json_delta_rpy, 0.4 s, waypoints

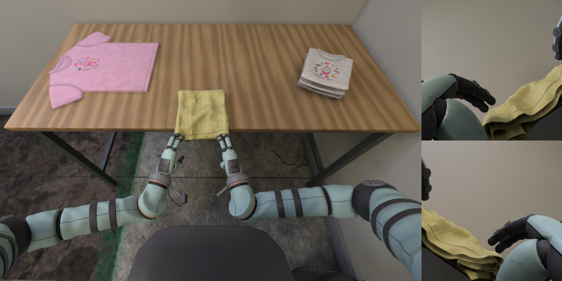R 429 -30 7, 77 30 -56, 59 0 81, 63, tips 12 2 104, 18 77 105, 3 77 105. L 431 97 7, 77 -32 -56, -59 1 -81, 63, tips 12 -2 104, 18 -77 105, 3 -77 105. Base. Head 0 52. Camera 128 0 557, 52 0 -86, 0 -100 0

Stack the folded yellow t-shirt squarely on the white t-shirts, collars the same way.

{"right": {"position": {"x": 15.4, "y": -1.9, "z": -7.9}, "rotation": {"roll": 0.0, "pitch": -8.8, "yaw": -0.5}, "grip": 0.86, "thumb": {"thumb_x": 0.9, "thumb_y": -4.5, "thumb_z": 0.0}, "index": {"index_x": 0.1, "index_y": 4.4, "index_z": 0.0}, "middle": {"middle_x": 0.0, "middle_y": 4.4, "middle_z": 0.0}}, "left": {"position": {"x": 15.2, "y": -1.5, "z": -8.0}, "rotation": {"roll": 0.0, "pitch": -8.9, "yaw": 0.0}, "grip": 0.86, "thumb": {"thumb_x": 0.0, "thumb_y": 3.0, "thumb_z": 0.0}, "index": {"index_x": 0.0, "index_y": -3.0, "index_z": 0.0}, "middle": {"middle_x": 0.0, "middle_y": -3.7, "middle_z": 0.0}}, "base": {"forward": 0.1, "left": 0.0, "turn_left": 0.0}, "head": {"pan": -0.1, "tilt": 0.0}}
